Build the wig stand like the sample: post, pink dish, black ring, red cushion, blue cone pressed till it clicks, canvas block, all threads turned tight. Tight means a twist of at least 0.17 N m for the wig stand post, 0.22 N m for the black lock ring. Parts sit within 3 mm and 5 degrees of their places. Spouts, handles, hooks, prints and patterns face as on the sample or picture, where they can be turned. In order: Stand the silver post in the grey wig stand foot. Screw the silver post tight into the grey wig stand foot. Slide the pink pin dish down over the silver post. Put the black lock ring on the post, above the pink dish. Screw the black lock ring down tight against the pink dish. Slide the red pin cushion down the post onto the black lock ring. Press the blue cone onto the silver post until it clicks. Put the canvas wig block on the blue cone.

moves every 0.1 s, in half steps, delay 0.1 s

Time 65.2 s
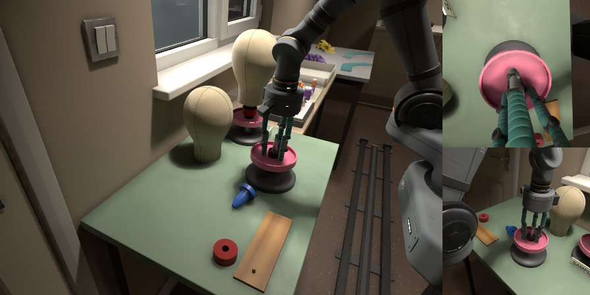C532 R545614422500600500600500509045e580497403

R500500500500390500500e510508505
R500500500500392500500
R500500500500392500500
R500500500500390500500
R500500500500390500500
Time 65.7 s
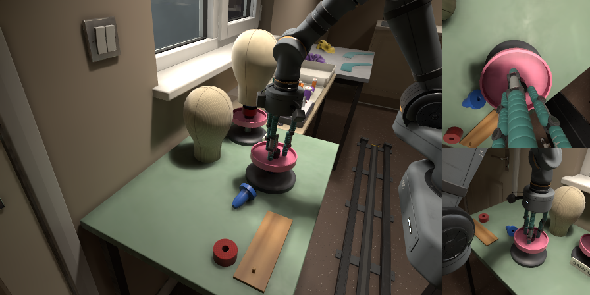C532 R545614422500600500543500590045e582498403

R500500500500392500500
R500500500500392500500
R500502500500390500500
R500502500500390500500
R500500500500390500500
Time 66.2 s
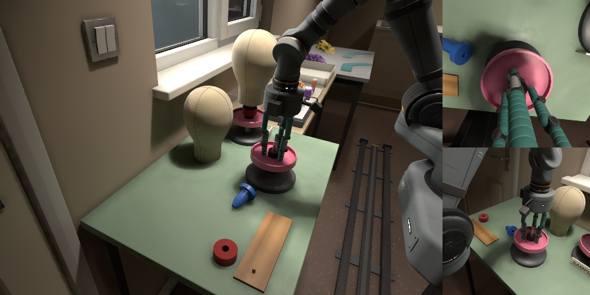C532 R545614422500600500445500584045e583499404

R500500500500390500500
R500500500500390500500
R500500500500390500500
R500500500500390500500
R500500500500394500500
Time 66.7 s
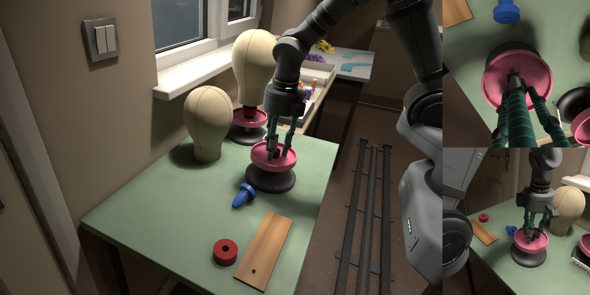C532 R545614422500600500401500485045e583499404

R500500500500414500500
R500500500500438500478
R500500500500466500500
R500500500500494500500
R500500500500522500500
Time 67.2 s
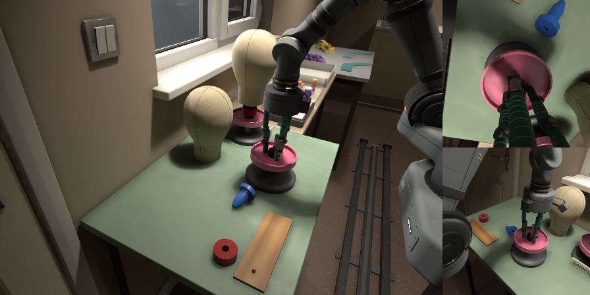C532 R545614422500600500419500441036e583500404

R500500500500548500500e506502500
R500500500500578500500
R502500498500600500500
R500500498500610500500
R500500498498612500500
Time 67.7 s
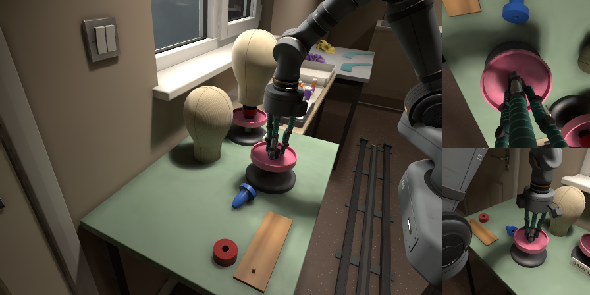C532 R545614422500600500400500502033e584500404

R500500498498610500500
R500500498500610498500
R500500498498612500500
R500500498498612500500
R500500498498610500500
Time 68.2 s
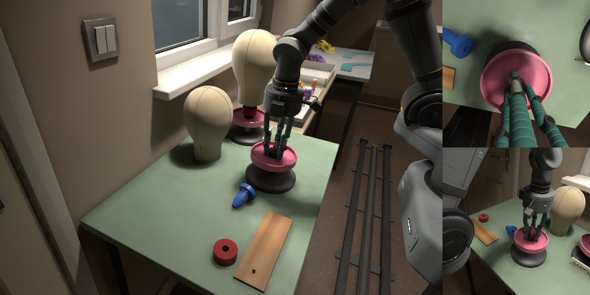C532 R545614422500600500451500587033e583499404

R500500498498612500500e502502502
R500500498498612500500
R500500498498612500500
R500500498498612500500
R500500498498612500500
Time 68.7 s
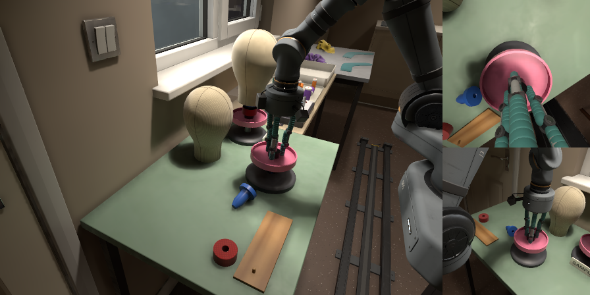C532 R545614422500600500560500580033e582498403

R500500498498612500500
R500500498498612500500
R500500498498610500500
R500500498498612500500
R500500498498612500500e502500502
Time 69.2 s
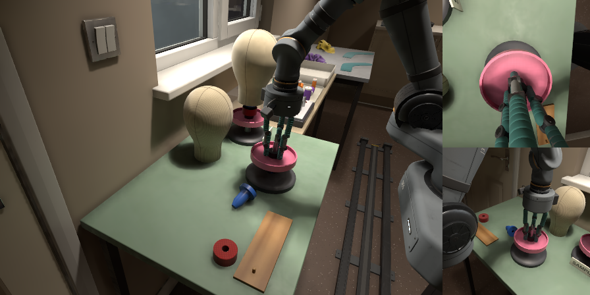C532 R545614422500600500600500499033e580498403

R500500498498612500500
R500500498498612500500
R500500498500612500500
R500500498500612500500
R500500498498612500500
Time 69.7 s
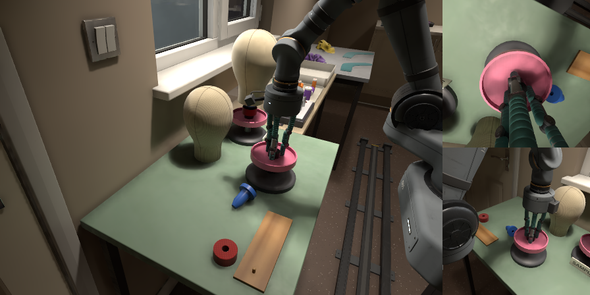C532 R545614422500600500549500413033e579497402

R500500498500610500500
R500500498500608500500
R500500498498590500500
R500500498500564500500
R500500498500534500500
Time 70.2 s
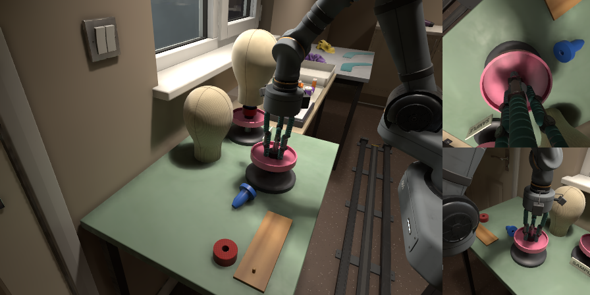C532 R545614422500600500455500411033e577496401

hold
R500500498500502500500
hold
hold
R500500498500498500512
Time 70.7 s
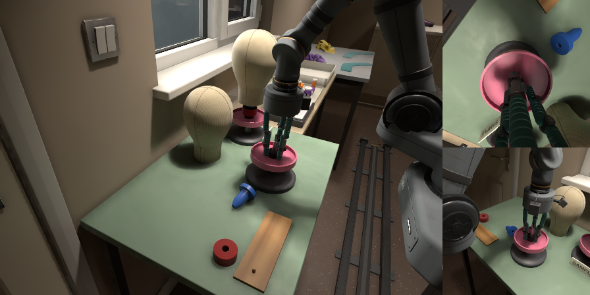C532 R545614422500600500450500413033e577496401

R500500498500492500500
R500500500500474500500
R500500502500452500500
R500500502500424500500e511504509
R500500500500402502500
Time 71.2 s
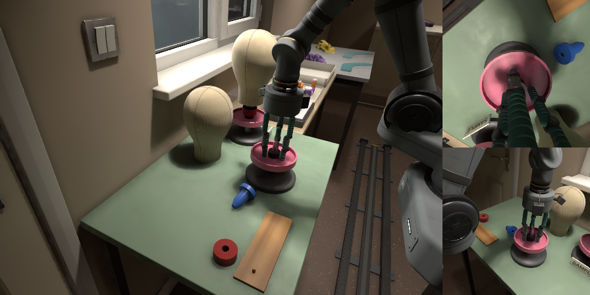C532 R544614422500600500483500401045e578496402

R500500500498390502500
R500500500500388500500
R500500500500390500500
R500500500500390500500
R500500500500390502500
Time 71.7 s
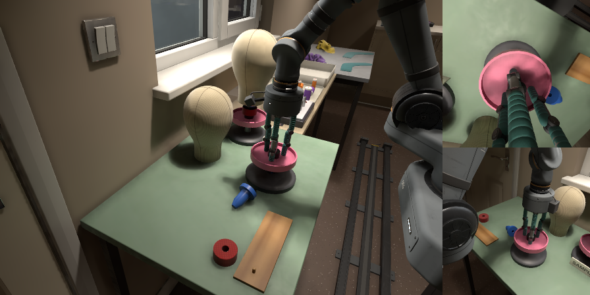C532 R545614422500600500576500435045e579497403

R500500500500388502500
R500500500500388500500
R500500500500388500500
R500500502500388500500
R500500500500390500500
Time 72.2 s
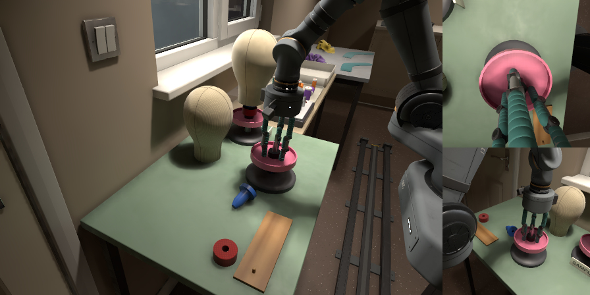C532 R544614422500600500594500535045e581498403

R500500500500390500500
R500500500500388500500
R500500500500390500500
R500500500500388500500e508508503
R500500500500388500500
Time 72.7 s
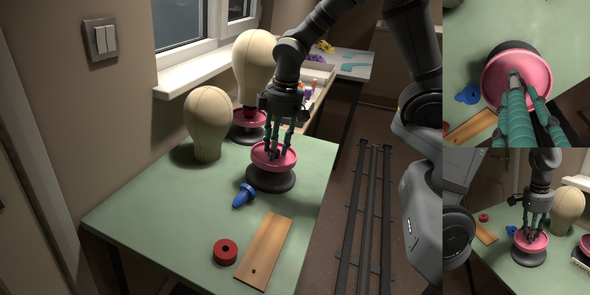C532 R544614422500600500517500598045e582499404

R500500500500390500500
R500500500500390500500
R500500498500388500500
R500500500500388500500
R500500500500388500500
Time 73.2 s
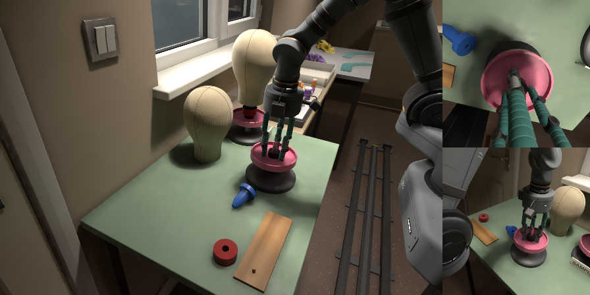C532 R544614421500600500431500572045e583499404

R500500500500390500500
R500500500500388500500
R500500500500388500500
R500500500500392500500
R500500500500412500500
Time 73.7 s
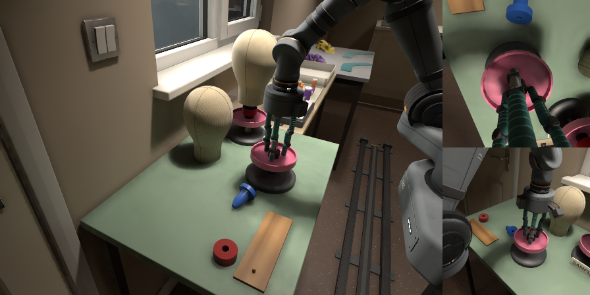C532 R544614422500600500403500476045e583500404

R500500500500438500479
R500500500500468500500
R500500500500494500500
R500500500500522500500
R500500500500548500500
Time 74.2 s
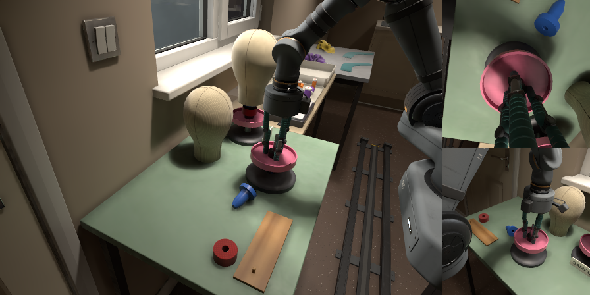C532 R544614422500600500415500447034e583500404

R500500498500578500500e504502500
R500500498500598500500
R500500498500610500500
R500500498500612500500
R500500498500614500500
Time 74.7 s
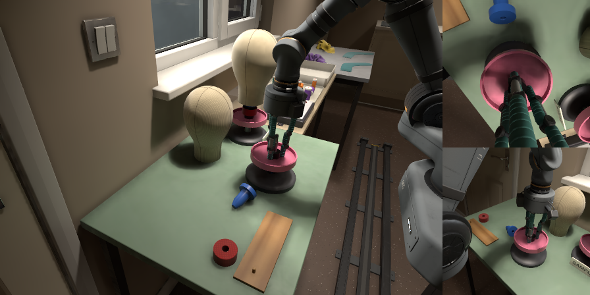C532 R545615422500600500403500522033e583500404

R500500498498612500500
R500500498498612500500
R500500498498612500500
R500500498498612500500
R500500498498612500500
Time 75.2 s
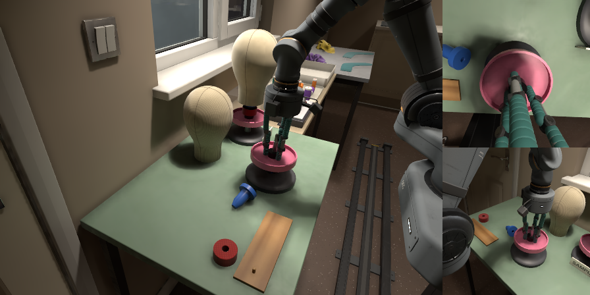C532 R545615422500600500480500598033e582499404

R500500498498612500500e500502502
R500500498498612500500
R500500498498612500500
R500500498498612500500
R500500498498614500500
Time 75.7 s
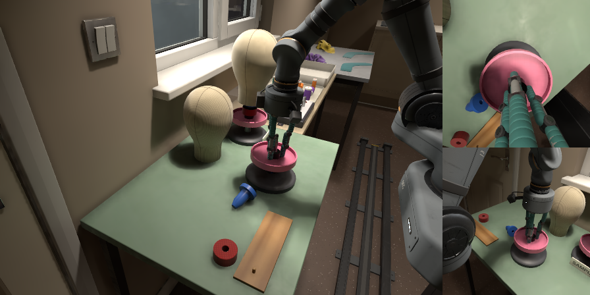C532 R545615422500600501575500566033e581498403

R500500498498612500500
R500500498498610500500
R500500498498612500500
R500500498498612500500
R500500498498612500500e502500502
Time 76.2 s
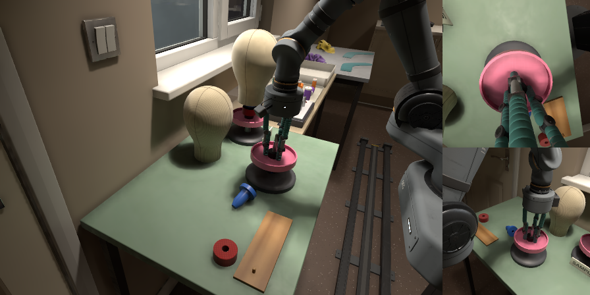C532 R545615422500600500598500478033e580498403

R500500498498612500500
R500500498498612502500
R500500498500612500500
R500500498500612500500
R500500498498612500500
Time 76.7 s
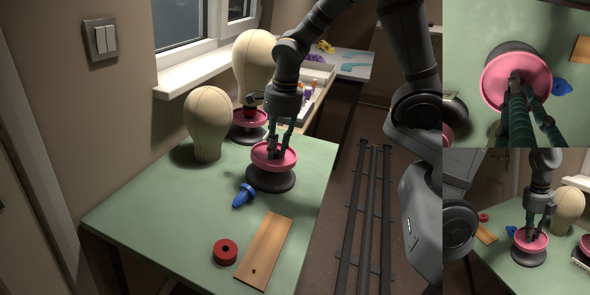C532 R545615422500600500530500405033e579497402

R500500498500608500500
R500500498500590500500
R500500498498564500500
R500500498500534500500
R500500498500510500500
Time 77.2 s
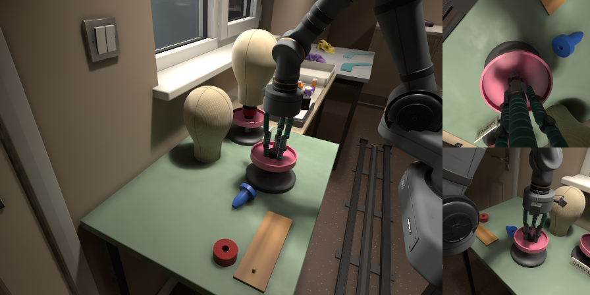C532 R545615422500600500452500412033e577496401

hold
hold
R500500498500498500512
R500500498500494500500
R500500498500478500500
R500500500500458500500
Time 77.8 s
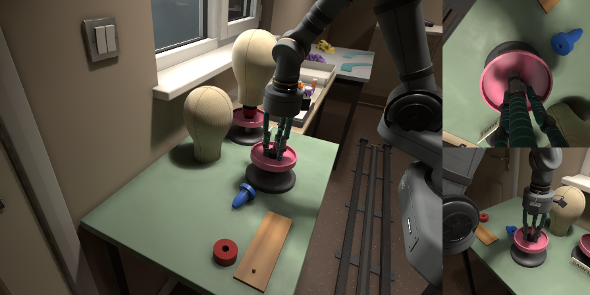C532 R544615421500600500454500411041e577496401

R500500502500432500500
R500500502500410502500
R500500500500402502500e513506507
R500500500500402500500
R500500502500402500500
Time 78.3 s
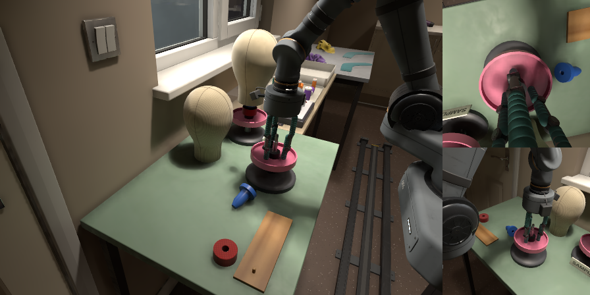C532 R544615421500600500516500401045e579497402

R500500500498402500500
R500500500500402500500
R500500500500400500500
R500500500500400500500
R500500500500400502500
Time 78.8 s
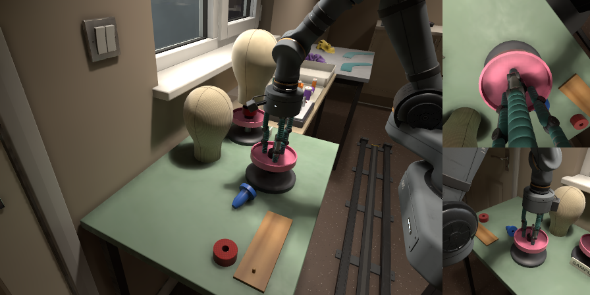C532 R545615422500600500593500462045e580498403

R500500500500400502500
R500500500500400500500
R498500500500402500500
R498500500500406500500
R502500500500422500500
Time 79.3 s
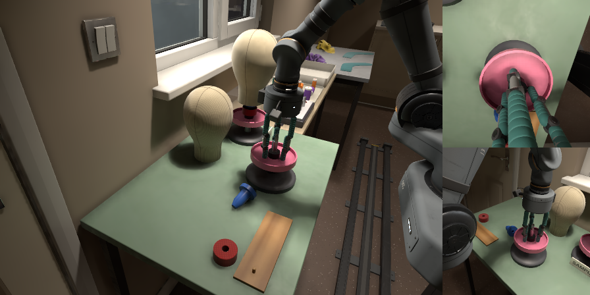C532 R544615422500600500590500544045e581498403

R502500500500444500479
R500500500500470500500
R500500500498496500500
R500500500498520500500
R500500500500542500500
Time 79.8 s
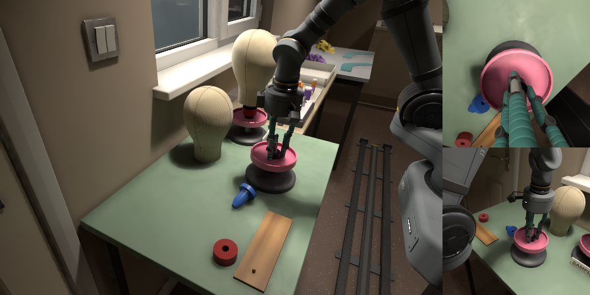C532 R545615422500600499565501576034e581498404

R500502498500568498500e500502500
R500502498500588498500
R500502498500596500500
R500502498500598500500
R500504498500598500500
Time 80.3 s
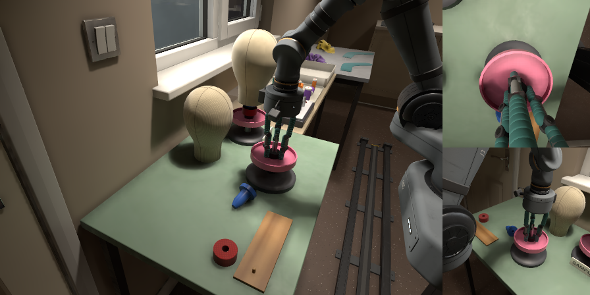C532 R545615422500600500599500513033e581498403

R500504498498598500500
R500504498498596498500
R500506498498598498500
R500506498498598500500
R500506498498594500500
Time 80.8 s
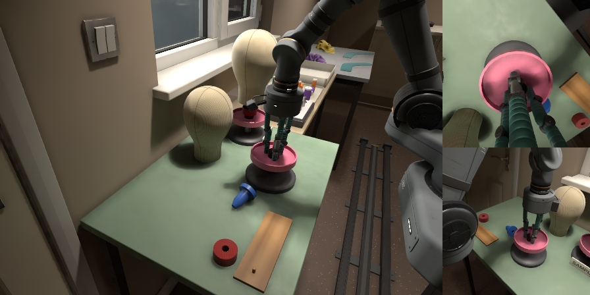C532 R545615422500600500571500429033e579497402

R500506498498574500500e498504504
R500508498498550500500
R500508498498532500500
R500508498498520500500
hold
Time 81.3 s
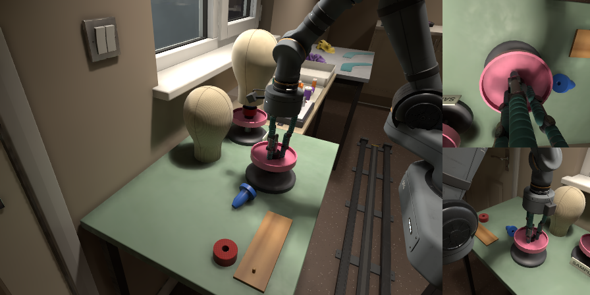C532 R545615422500600500530500405033e579497403

hold
R500504498500506500517
R500502498
hold
R500500500
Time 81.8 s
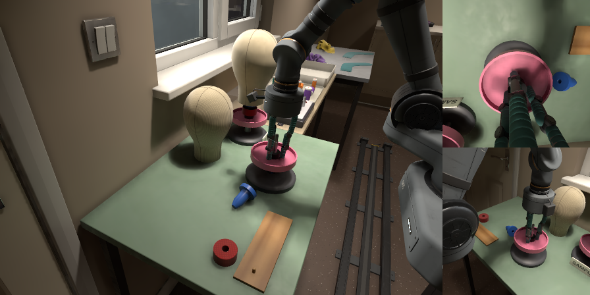C532 R544615422500600500526500403040e579497402

hold
hold
hold
hold
R500478500
R498458498500498500500
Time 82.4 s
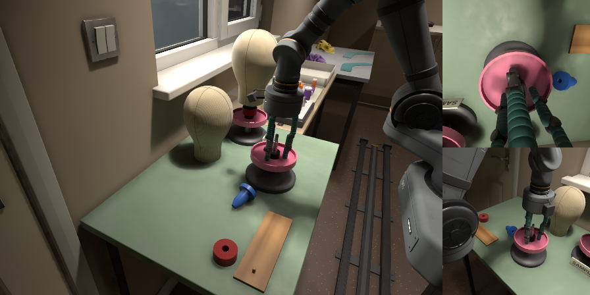C532 R544613422500600500525500403050e580496402

R489448485500490500500
R476448468500476502500
R464460450502456504500
R460472439504436504500
R461482435506424506500
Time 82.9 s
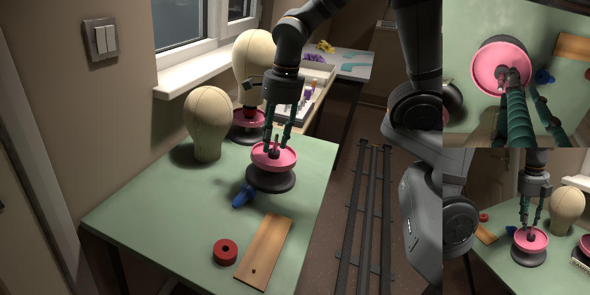C532 R538602412497600502555503416050e584492393

R464490438506420506504
R468496438508418505500
R470500438508420505500
R469504436508420505500
R469506436510422503505
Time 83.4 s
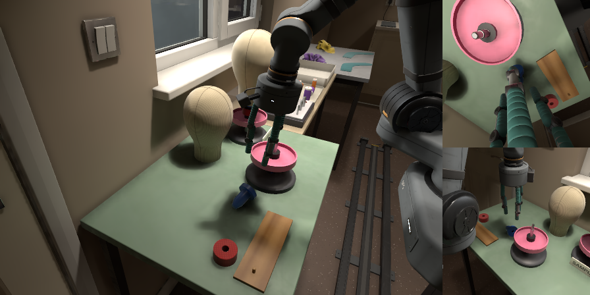C532 R529600396490599505595511471054e583491387

R471508436512422503500
R475510436514422503500
R477512433514420503500
R477514433516422501505
R477516433518422501500
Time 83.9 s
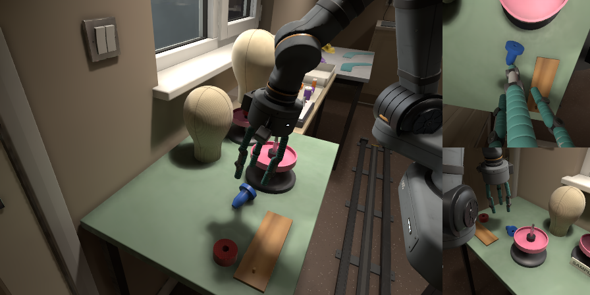C532 R522603377483598509585511552063e578492377

R477518433518422501507
R481520435518422501500e478512467
R483524435520422499500
R483528433520424499500
R479532429520430499500
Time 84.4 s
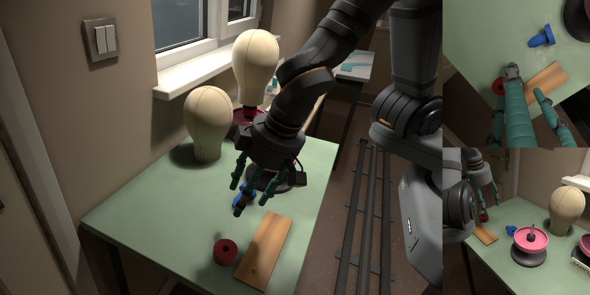C532 R516610359476596512527495596070e570494366

R481540433518442499500
R484544443512458499500
R488542465506476500500
R489534485502490502500
R494518498
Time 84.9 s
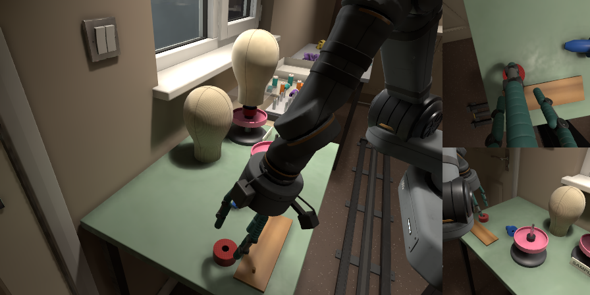C532 R512620346472595513493484599070e561501354

hold
R500500500
hold
R500504502
R494516504
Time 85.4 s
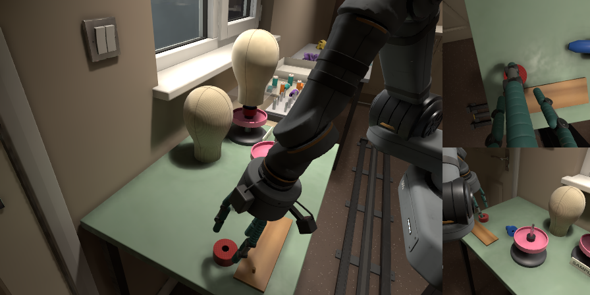C532 R512621346472595513493485599070e561502354

R488532505
R484542505
R484544507
R488538507500500500500
R492530505500500500478
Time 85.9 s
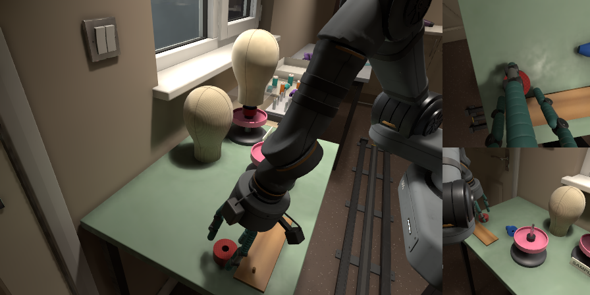C532 R508632348472595513493485599070e554510353

R494516500
hold
hold
hold
hold
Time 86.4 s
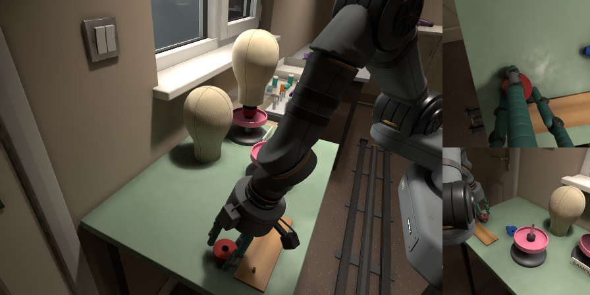C532 R508634348472595513493485599057e553512353

hold
hold
R502482502
R505460508500502500500
R514442527500506500500
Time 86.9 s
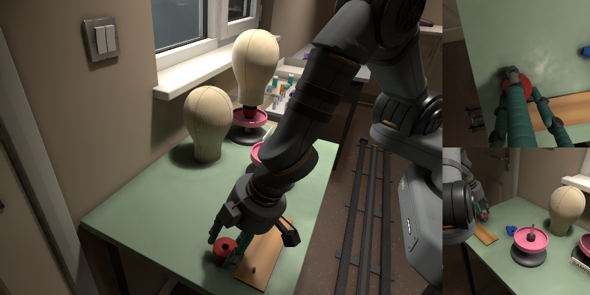C532 R508631348472595513493485599056e554511353

R523432548500510498500
R533428566500518498500
R539432575500526496500
R544436583500534496500
R546440589500536496500
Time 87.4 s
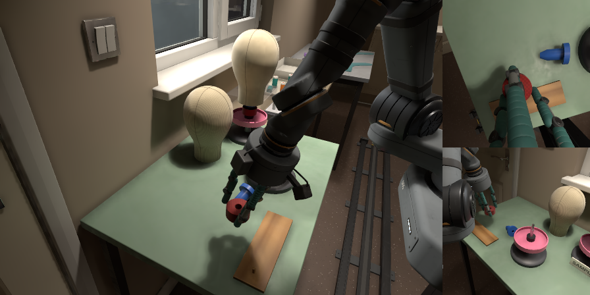C532 R516613364475596516509486599056e566497364

R547446593500538498500
R547452593502536498500
R549454595502536498500
R549458595502536498500
R549462599504538500500
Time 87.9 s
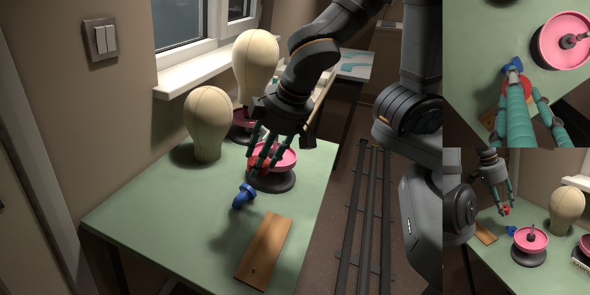C532 R528599389483596522541486590056e584490378

R549466599504536500500
R549470597504530500500
R547474593504524500500
R540480579504514500500
R528488560502506500500
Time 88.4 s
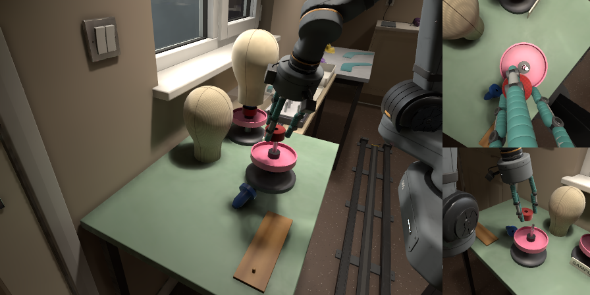C532 R542590414490595528564485576056e598488385

R516496535
R507504518502502500500
hold
hold
hold
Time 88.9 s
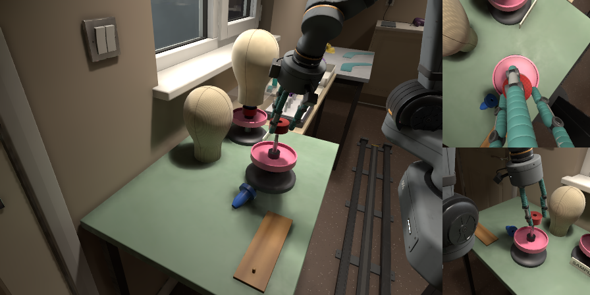C532 R545590421490595529565484574056e601488387

R500508500
R500518500
R500522500
R498522500
R498532500
